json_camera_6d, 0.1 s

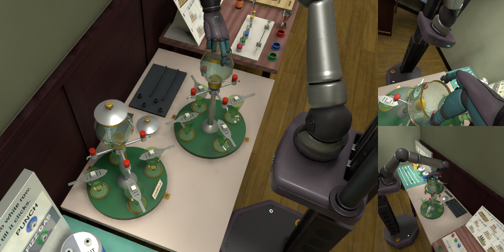R 102 -258 1276, -3 59 81, 31 77 -56, 96, tips 15 -11 123, 24 104 125, 7 105 126, -10 40 66, -21 39 60. Base. Camera 1335, 2 -59 -81
{"arm": {"position": [0.102, -0.258, 1.276], "rotation": [0.950, -0.236, 0.203, 0.310, 0.771, -0.556], "gripper": 0.096, "thumb": [0.015, -0.011, 0.123], "index": [0.024, 0.104, 0.125], "middle": [0.007, 0.105, 0.126], "ring": [-0.010, 0.040, 0.066], "little": [-0.021, 0.039, 0.060]}, "base": [0.000, 0.000, 0.000]}

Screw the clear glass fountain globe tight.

{"arm": {"position": [0.102, -0.258, 1.276], "rotation": [0.951, -0.236, 0.202, 0.309, 0.772, -0.555], "gripper": 0.084, "thumb": [0.015, 0.003, 0.124], "index": [0.024, 0.092, 0.125], "middle": [0.007, 0.094, 0.125], "ring": [-0.010, 0.040, 0.066], "little": [-0.021, 0.039, 0.060]}, "base": [0.000, 0.000, 0.000]}
